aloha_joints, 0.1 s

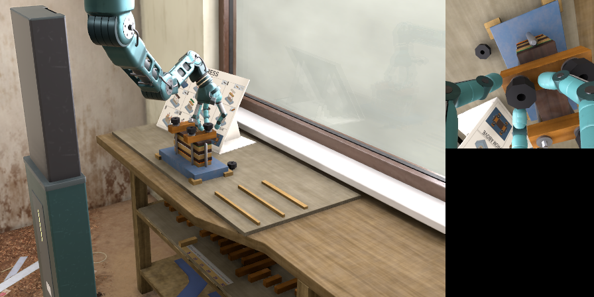R joints -38 41 60 -40 -97 -99, 528 269 196, -1 1 -100, -65 76 1, 49, tips 0 -32 152, 29 17 152, -28 16 152. Torso joints 788. Base. Camera -487 -1534 926, 48 80 -37, 86 -51 0
[-0.671, 0.723, 1.049, -0.694, -1.700, -1.731, 0.33, 0.000, -0.032, 0.152, 0.029, 0.017, 0.152, -0.028, 0.016, 0.152, 0.788, 0.000, 0.000, 0.000]

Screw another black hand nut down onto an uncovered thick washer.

[-0.655, 0.602, 1.276, -0.582, -1.485, -2.185, 0.33, 0.000, -0.033, 0.152, 0.028, 0.017, 0.152, -0.026, 0.015, 0.152, 0.788, 0.000, 0.000, 0.000]
